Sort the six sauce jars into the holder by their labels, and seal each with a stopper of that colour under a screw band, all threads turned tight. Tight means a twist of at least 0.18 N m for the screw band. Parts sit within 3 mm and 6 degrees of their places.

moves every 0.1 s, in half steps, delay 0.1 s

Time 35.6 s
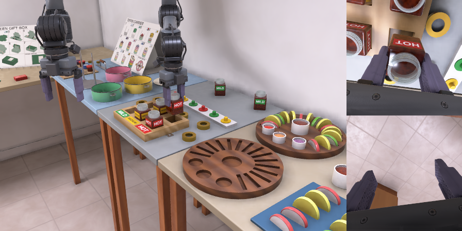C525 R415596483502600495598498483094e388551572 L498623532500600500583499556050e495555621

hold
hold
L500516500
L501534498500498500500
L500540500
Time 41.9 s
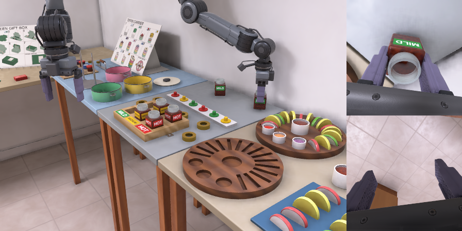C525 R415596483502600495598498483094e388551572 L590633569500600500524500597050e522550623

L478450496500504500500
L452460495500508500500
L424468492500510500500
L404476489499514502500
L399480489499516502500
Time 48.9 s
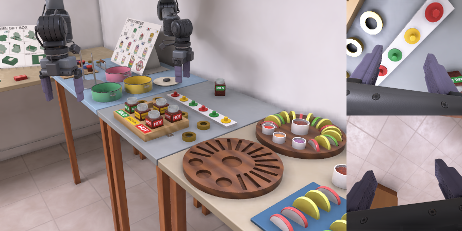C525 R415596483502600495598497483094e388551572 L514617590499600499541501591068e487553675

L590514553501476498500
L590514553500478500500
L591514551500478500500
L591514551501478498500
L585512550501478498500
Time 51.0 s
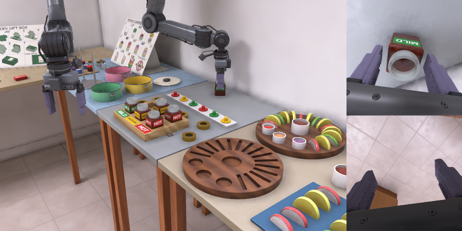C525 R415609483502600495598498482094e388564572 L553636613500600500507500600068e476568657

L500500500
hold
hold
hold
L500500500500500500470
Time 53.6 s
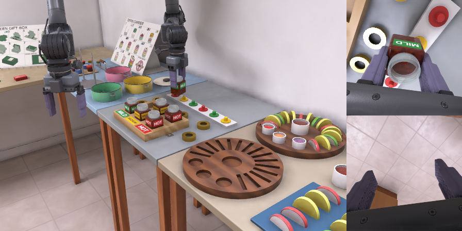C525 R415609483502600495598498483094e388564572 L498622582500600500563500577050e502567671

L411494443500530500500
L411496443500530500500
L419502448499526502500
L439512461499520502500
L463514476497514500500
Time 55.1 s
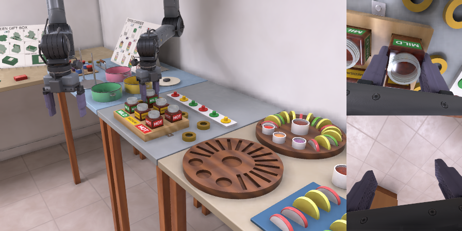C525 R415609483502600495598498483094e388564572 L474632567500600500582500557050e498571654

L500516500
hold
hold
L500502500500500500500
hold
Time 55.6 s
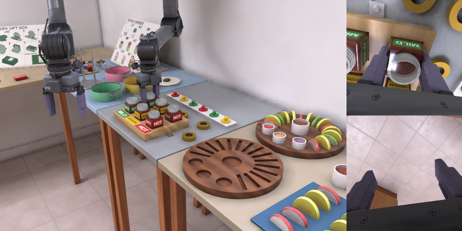C525 R415609483502600495598498483094e388564572 L474634567500600500582500557050e497571654

L500504500500500500518
hold
hold
hold
hold
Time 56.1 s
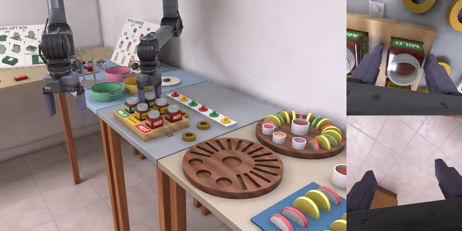C525 R415609483502600495598498483094e388564572 L474635567500600500582500557068e497571654

L500498500
hold
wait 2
R500496500 L500496500
R500484500e499484502 L500484500e500482500
R500468500e499466502 L500468500e500464500
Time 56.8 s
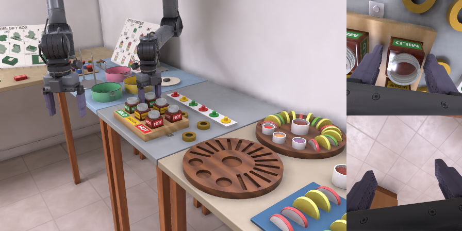C525 R415608483502600496598498483094e388563572 L473634567500600500582500557068e497570654

R501460498e499458502 L501460498e500456500
R500464500e499460502 L500464500e498460499
R500474500e499472502 L500474500e498470499
Re499488502 L500488500
hold
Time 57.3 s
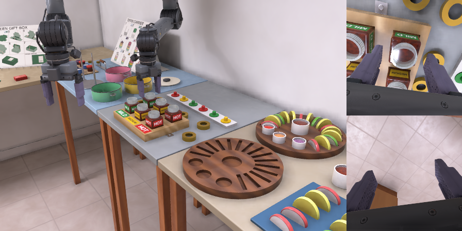C525 R415599483502600495598498483094e388554572 L474625567500600500582500557068e497561653

hold
R500498500
L500500500
L500498503500502500464
L506484509500504500500
L515476521500508500500
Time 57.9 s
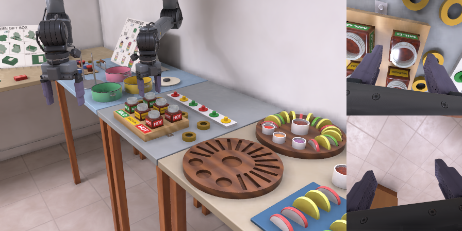C525 R415599483502600495598498483094e388554572 L474624568500600500583500556067e498561655

L531484545500512500500
L545496565500516500500
L550510574500518500500
L552520575500518500500
L552524575500518500500
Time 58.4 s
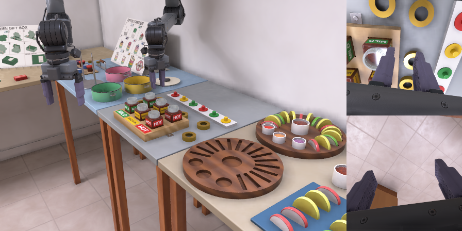C525 R415599483502600495598497483094e388554572 L484622583500600500590500544032e499557674

L552524575501518498500
L550526574501518498500
L548530567500516500500
L534532552500514500500
L521528532500510500500
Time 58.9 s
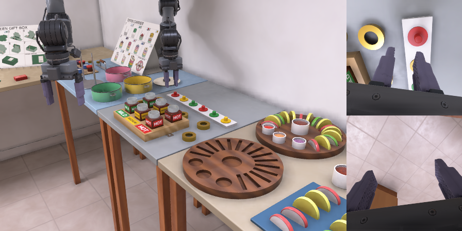C525 R415599483502600496598497483094e388554572 L498630603500600500596500528032e490549690

L512516514
hold
hold
hold
hold
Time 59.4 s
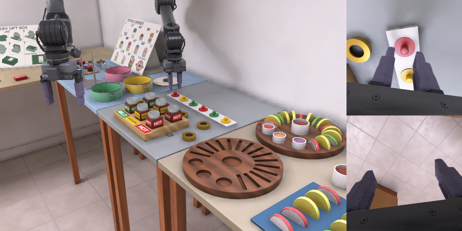C525 R415599483502600495598498483094e388554572 L500633606500600500597500525032e489549691

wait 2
L500500497
hold
L500500500
hold
L499502502
L500512503
L502522504
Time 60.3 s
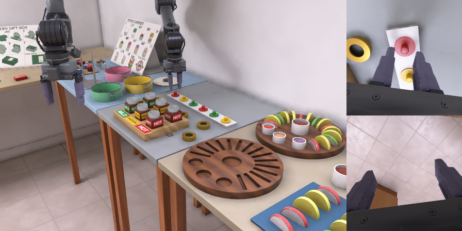C525 R415599483502600495598498483094e388554572 L500634605500600500597500525032e489549690

L502524501
L500524500
L500522500
L499518502
hold
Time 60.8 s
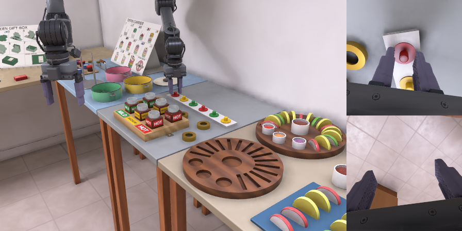C525 R415599483502600495598498483094e388554572 L500640606500600500597500525032e489550688

hold
L501500498500500500468
hold
hold
hold
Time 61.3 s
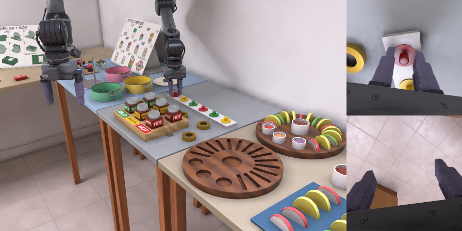C525 R415599483502600495598498483094e388554572 L500641606500600500597500525032e489550688

hold
hold
hold
hold
hold
L500484500
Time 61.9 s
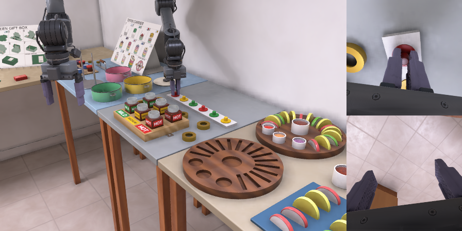C525 R415599483502600495598498483094e388554572 L500641606500600500597500525013e489550688

L500460500
L497440488500502500500
L492428467500504500500
L486434441500504500500
L480452419500504500500
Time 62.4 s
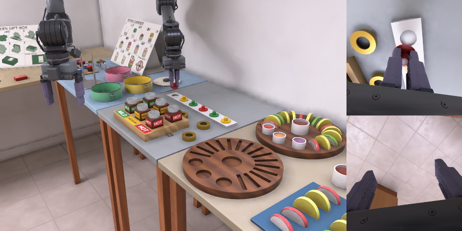C525 R415599483502600495598498483094e388554572 L498625599500600500597500523013e492551687

L478468405500504500500
L479478400500504500500
L477484399500504500500
L476484401500504500500
L476484401500504500500
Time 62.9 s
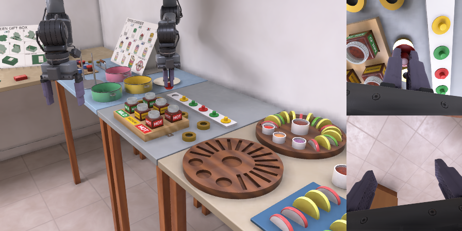C525 R415599483502600495598498483094e388554572 L492619571500600500598500519013e496560662

L476484401500504500500
L477482399499504502500
L477482399499506502500
L477484399
L477484399500504500500
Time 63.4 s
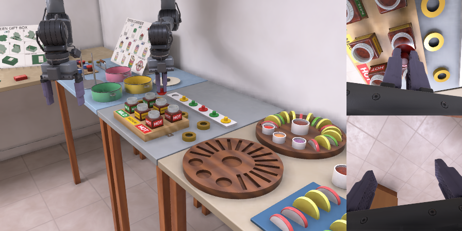C525 R415599483502600495598498483094e388554572 L486614543500600500599500515013e494560633

L477488402500504500500
L476496404498504499500
L480510421498504499500
L488524449
L495524476499502502500
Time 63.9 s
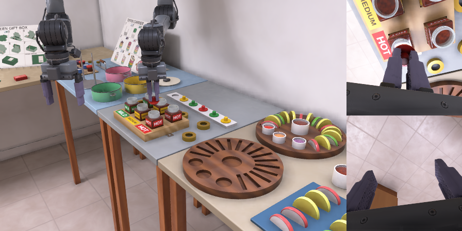C525 R415599483502600495598498483094e388554572 L480615520500600500599499512013e491553610

hold
hold
hold
hold
hold
L502516501
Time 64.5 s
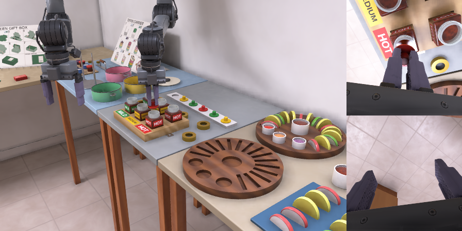C525 R415599483502600495598498483094e388554572 L480617520500600500599500511013e490553609

L502532501
L500532500
L500524500
L500512500
L500504500
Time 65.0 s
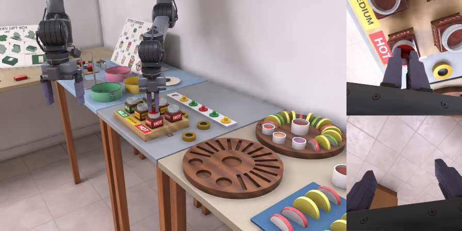C525 R415599483502600495598498483094e388554572 L480623520500600500599500511014e490552608

hold
hold
L500500500500500500518
hold
hold
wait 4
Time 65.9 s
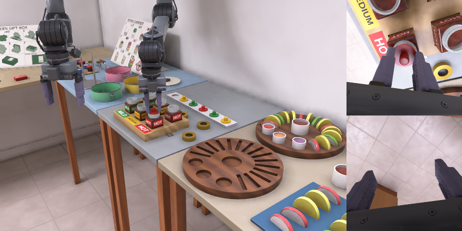C525 R415599483502600495598498483094e388554572 L480623520500600500599500511031e490552608

hold
L502488501
L502466501
L511454505
L528454513
L551472525
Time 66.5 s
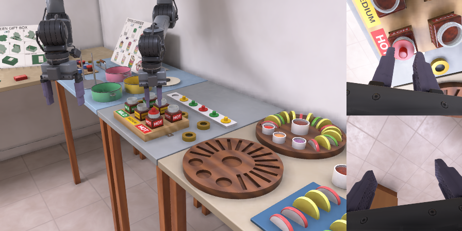C525 R415599483502600495598498483094e388554572 L482616521500600500599500511031e492554611

L574498534
L587520541
L588530542
L585534540
L585536540
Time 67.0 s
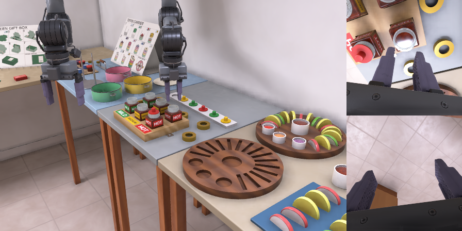C525 R415599483502600495598497483094e388554572 L504618531500600500599500511031e497558622

L587536541
L587536541
L585536540
L585536540
L579532535
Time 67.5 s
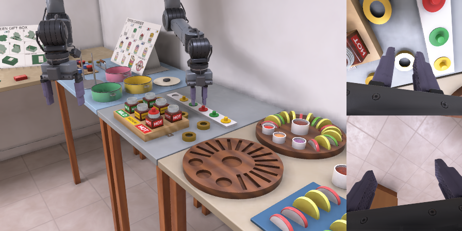C525 R415599483502600495598497483094e388554572 L527628542500600500599500511031e502559628

L560524529
L537514517
L515508506
L503502500
hold
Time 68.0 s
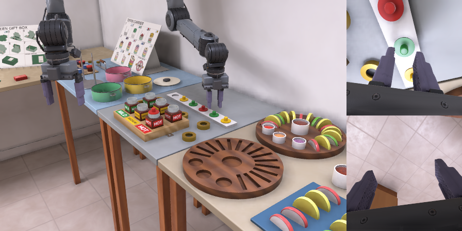C525 R415599483502600495598498483094e388554572 L539633547500600500599500511031e505559629

hold
L499510502
L499522502
L500526500
L500524500
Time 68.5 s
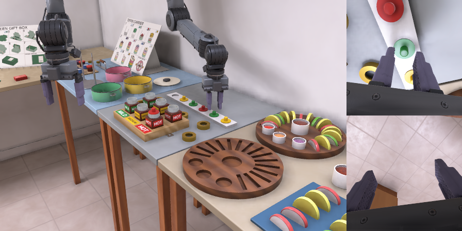C525 R415599483502600495598498483094e388554572 L539636548500600500599500511031e506559628

L500522500
L500518500
L500510500
hold
hold
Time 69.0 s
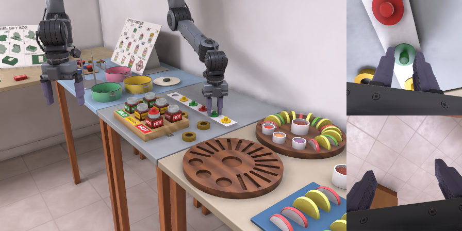C525 R415599483502600495598498483094e388554572 L539641548500600500599500511031e507558627

L500500500500500500469
hold
hold
hold
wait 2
L500494500
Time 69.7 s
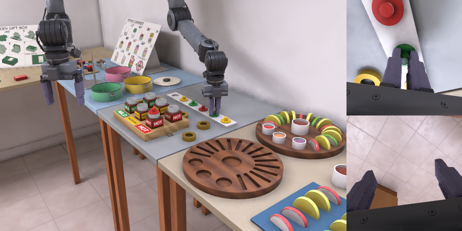C525 R415599483502600495598498483094e388554572 L539641548500600500599500511014e507558627

L500472500
L494448501
L473432503
L448428504
L421442507
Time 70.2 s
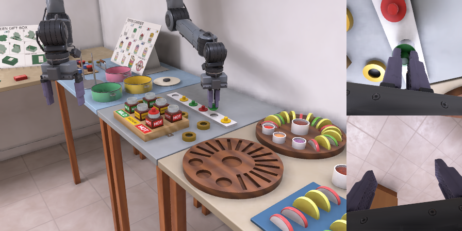C525 R415599483502600495598497483094e388554572 L535628548500600500599500511014e502560632

L403460508
L391474510
L391480510
L393482508
L391484510
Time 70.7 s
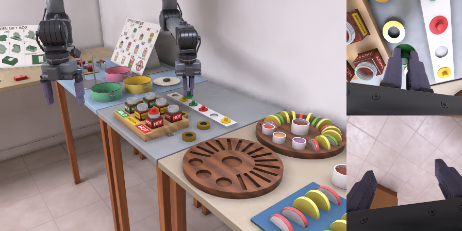C525 R415599483502600495598498483094e388554572 L507619550500600500599500511014e495561641

L391484510
L391482510
L393482508
L393484508
L394490510
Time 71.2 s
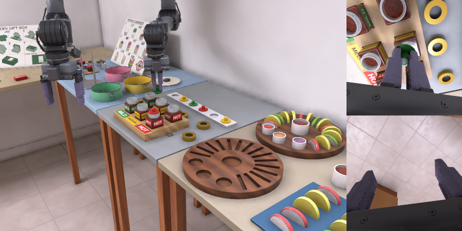C525 R415599483502600495598498483094e388554572 L477614553500600500599500511014e494561641

L399498510
L424514506
L453526503
L480520503
hold
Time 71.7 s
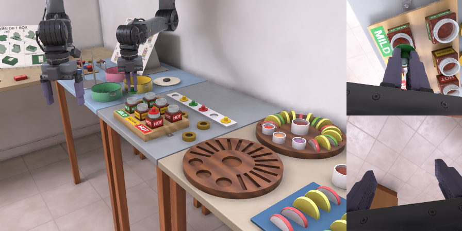C525 R415599483502600495598498483094e388554572 L456617555500600500599500511014e492561638

hold
L500500500
L500502500
L501516498
L501530498
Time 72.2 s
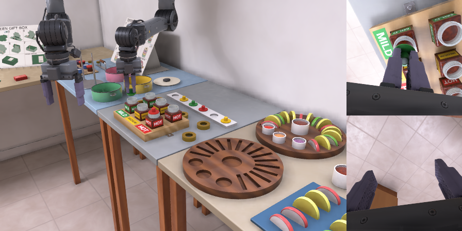C525 R415599483502600495598498483094e388554572 L456618555500600500599500511014e491561638

L501530498
L500524500
L500512500
hold
hold
L500502500500500500518
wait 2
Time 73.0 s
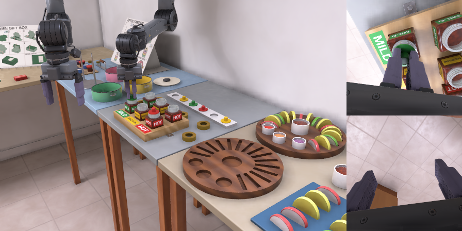C525 R415599483502600495598498483094e388554572 L456623555500600500599500511014e491561638

hold
hold
hold
L500486500
L502464501
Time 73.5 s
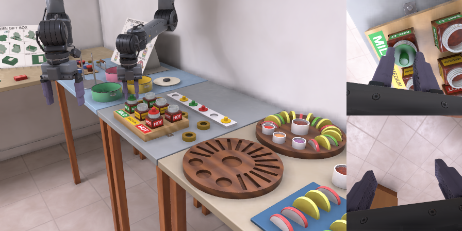C525 R415599483502600495598498483094e388554572 L456622555500600500599500511032e491561638

L511454508
L527454517
L546472531
L567498544
L577518554
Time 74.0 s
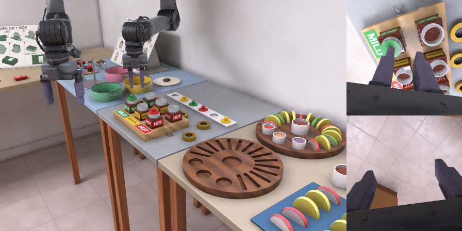C525 R415599483502600495598497483094e388554572 L466614561500600500599500511032e495561647

L579530555
L578536552
L578536552
L578536552
L577536554
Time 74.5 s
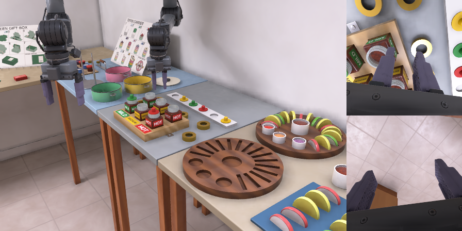C525 R415599483502600495598497483094e388554572 L488623576500600500599500511032e496559666

L577536554
L578536552
L570532546
L555524537
L535516523
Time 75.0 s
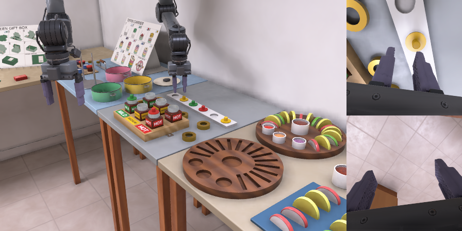C525 R415599483502600495598497483094e388554572 L508632590499600500599500511032e489556675

L515506511
hold
hold
hold
L501512498
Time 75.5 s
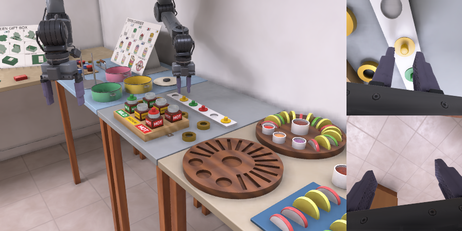C525 R415599483502600495598498483094e388554572 L510633591500600500599500511032e489556676

L501526498
L501528498
L500526500
L500522500
L498518499
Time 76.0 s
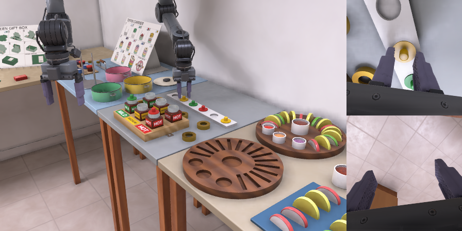C525 R415599483502600495598498483094e388554572 L510640591500600500599500511032e490557674

L498510499
hold
hold
L502500501500500500468
hold
hold
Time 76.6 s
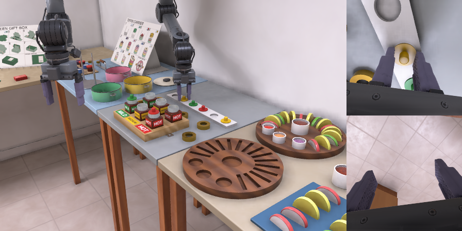C525 R415599483502600495598498483094e388554572 L510641591500600500599500511026e491557674

hold
hold
hold
L498486499
L498462499
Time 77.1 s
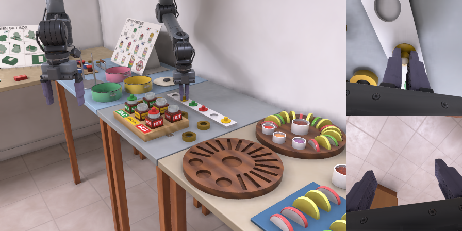C525 R415599483502600495598498483094e388554572 L510640591500600500599500511014e490557674

L492444487
L477436464
L464440437
L456450421
L450458412
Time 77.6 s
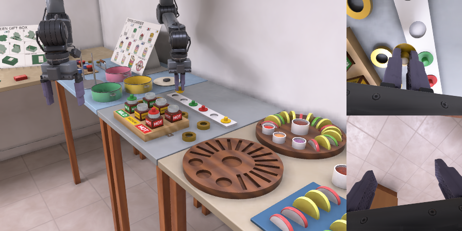C525 R415599483502600495598498483094e388554572 L503624578500600500599500511014e493559668

L447464410
L449468411
L447472410
L452480420
L465496440
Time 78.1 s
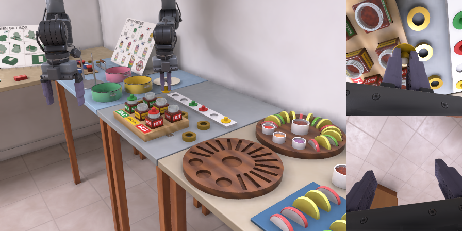C525 R415599483502600495598498483094e388554572 L488616554500600501599500511014e495561644

L479504465
L492504487
hold
L500500500
hold
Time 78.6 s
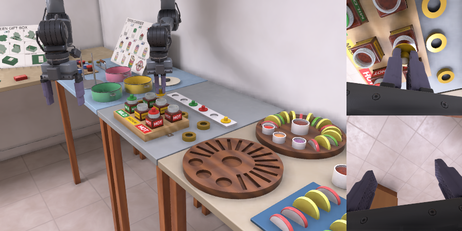C525 R415599483502600495598498483094e388554572 L486617549500600500599500511014e494561639

L500508500
L500524500
L500532500
L501528498
L501518498
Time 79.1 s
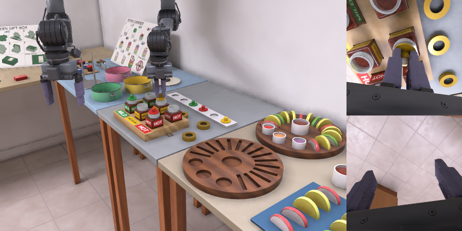C525 R415599483502600495598498483094e388554572 L486623549500600500599500511014e494561639

hold
hold
hold
L499500502500500500518
hold
L500500500
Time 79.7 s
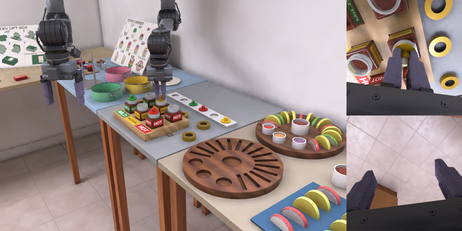C525 R415599483502600495598498483094e388554572 L486623549500600500599500511014e494561639

hold
hold
hold
hold
hold
L500488500
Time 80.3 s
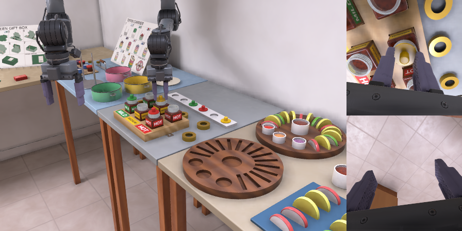C525 R415599483502600495598498483094e388554572 L486623549500600500599500511032e494561639

L503464500
L514452498
L531454491
L555472486
L578498478
